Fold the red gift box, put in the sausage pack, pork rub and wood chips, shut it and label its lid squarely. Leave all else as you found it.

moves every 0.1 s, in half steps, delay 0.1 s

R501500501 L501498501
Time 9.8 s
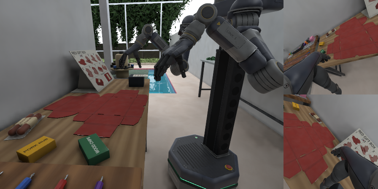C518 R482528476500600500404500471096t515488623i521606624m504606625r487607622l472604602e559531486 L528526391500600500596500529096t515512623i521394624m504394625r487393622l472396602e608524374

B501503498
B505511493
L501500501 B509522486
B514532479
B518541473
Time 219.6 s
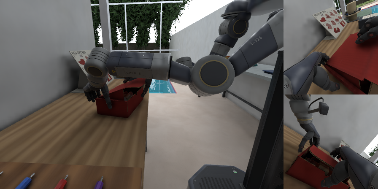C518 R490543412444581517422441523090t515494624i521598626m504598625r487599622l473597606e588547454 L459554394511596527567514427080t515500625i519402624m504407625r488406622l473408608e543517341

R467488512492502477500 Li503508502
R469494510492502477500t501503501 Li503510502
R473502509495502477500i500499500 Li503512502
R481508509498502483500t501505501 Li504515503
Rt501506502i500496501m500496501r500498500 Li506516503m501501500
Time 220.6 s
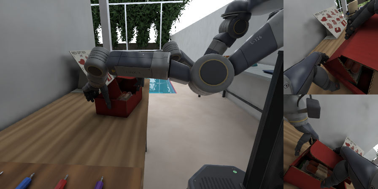C518 R483539414458590512414456524095t514492624i521601625m504602625r487601621l472598605e576541452 L458554394510596527568513428080t515500625i518402624m504407625r488406622l473407608e543517341

R536478494495500480500t500498500i500501500m500501500r500501500l500502499 Li505519501
R536466491492500474500t500497499i500502499m500502500r500503500l500503498 Li504515500m500499500
R527458494492500469500t501497499i500504499m500504500r500504500l500505498 Li502509500
R513450496492502466500t501496499i500505499r500506500l499507496 Li502502500
R497450500491502464500t501498500r500503500l499506497 Li501497500
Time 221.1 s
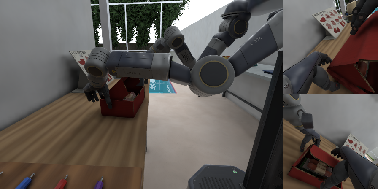C518 R491531412477597506406476525096t514488623i521606624m504606625r487605621l473601604e570538450 L459554394511596527567513427071t515500625i524421626m504407625r488406622l473407608e543518341

R487458504490500463500i500499500m500501501 Li501494500
R484470507491500470500 L504498502i500492500
R493484504e475470499 Li497491500
R501494501500500497500t500501500m500499500r500499500l500499500 Li496492500
hold
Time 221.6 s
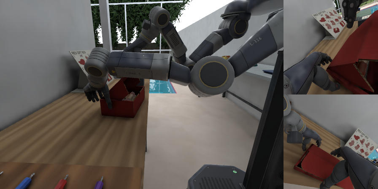C518 R489523413500600500404500527096t515487623i521602626m504607625r487608621l472605602e557524445 L459554395511596527566513426076t515500625i523410626m504407625r488406622l473407608e543518341

hold
hold
hold
hold
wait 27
R501498501500496500500 L516498499
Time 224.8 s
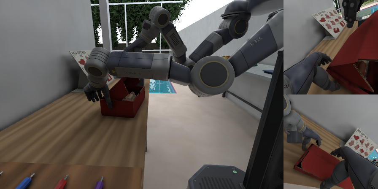C518 R489523413500600500404500527096t515488623i521602626m504606625r487607621l473602604e557524445 L459554395511596527566513426078t515500625i521407626m504407625r488406622l473407608e543518341

R500496500500494500500 L527498497
R501494499500492500500 L521498496
R503496500500490500500 L509498497
R501504501499494499500
R501514501499498496500 Li500501499
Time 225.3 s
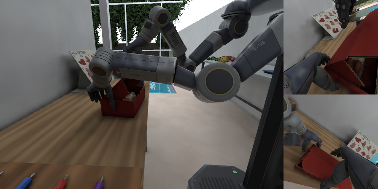C518 R489523412500600500402500520096t515488623i521602625m504606625r487607621l473602603e557524446 L462554394511596527566513427078t515500625i521406626m504407625r488406622l473407608e546521339

R503522500499500496500
R503524500499500496500
R501526501
R497528503501500501500
R496528504503500509500t500503501
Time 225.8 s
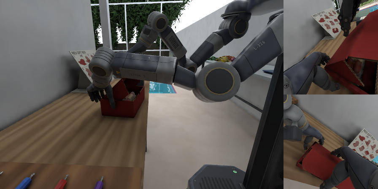C518 R489529412504600499402504520096t515485622i521602625m504606625r487607621l473602603e559526446 L462554394511596527566513426078t515500625i521406625m504407625r488406622l473407608e546521339

R494526503502500514500
R494526503502502517500t501505502 Li501502501
R491526503504502518500
R489526503502500517500t502508503i500504499 Li502503501
R486526505501500513500t503510503i500505499 Li502504501
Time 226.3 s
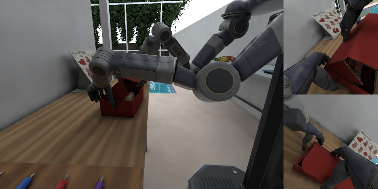C518 R487536412491600502402491520096t514482621i521603625m504606625r487607621l473603603e564532449 L462554394511596527567513427079t515500625i520404625m504407625r488406622l473407608e546521339

R486526505501500510500t503511503
R487524504503500509500t502510503 Li502505501
R491514503t502509502 Li502505501
hold
Rt501505501 Li502505501
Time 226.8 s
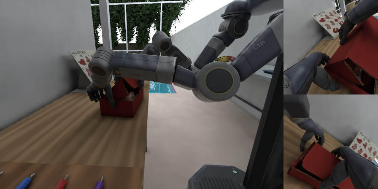C518 R484541413484599503403483519096t515489623i521607624m504607625r487607621l473603603e569536450 L462554394511596527567514427079t515500625i521405625m504407625r488406622l473407608e545521339

Rt501503500i501500500
Rt501501500m500498501
Li502506500
Rt501502501m500498501
Rm500498500
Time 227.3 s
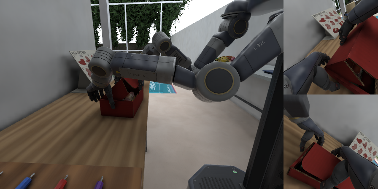C518 R484541413484599503403483519096t516489622i522606624m504607625r487607621l473603603e569536450 L462554394511596527567514427078t515500625i521407625m504407625r488406622l473407608e545521339

Rt501504501i499500500
Rm500498500
Rt501504501 Li501505501
R501498501t500515504i500495502m500496501r500494500l500497502
R500494503500498503500t500514503
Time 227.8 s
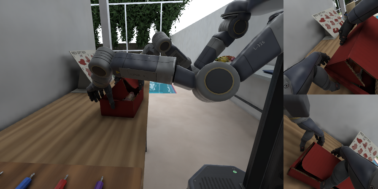C518 R484541413484599503403483519096t515490623i521606624m504607625r487606621l473603603e569536450 L462554394511596527567514427078t515500625i521407625m504407625r488406622l473407608e546521339

R500494506
Rt500508501i500495502 Li500503500
R500498503i500496501r500497501 Li500502500
R497498503500500497500
R496496501 Li500501500
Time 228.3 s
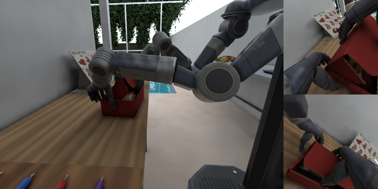C518 R483540414482598503403482518091t515498625i521602625m504605626r487602621l473599605e569537451 L462554394511596527567514427077t515500625i521409626m504407625r488406622l473407608e546521339

R499496501500500500500
R501496501500500503500 Li500501500
R501496501500500503500
R504494502501500507500t500506501m500501500 Li501500500
R508492500502500514500t499508501i500498501m500499500
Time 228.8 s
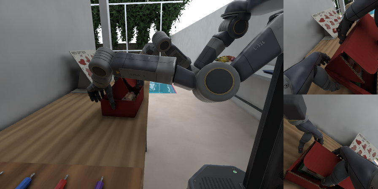C518 R483539414480598504404480517088t516498625i521600626m504603626r487600622l473599605e569536451 L462554394511596527566513426077t515500625i521408625m504407625r488406622l473407608e546521339

R510494499504500518500t499509501
R511496500502500520500t499509501i500498501r500499500 Li500500501
R511500500504500524500t500510500m500498500l499500500
R514502500505500528500t500510500i500497501m500498500l499499500
R517504500506500530500t500509500i500497501m500497500r500499500 Li500501500
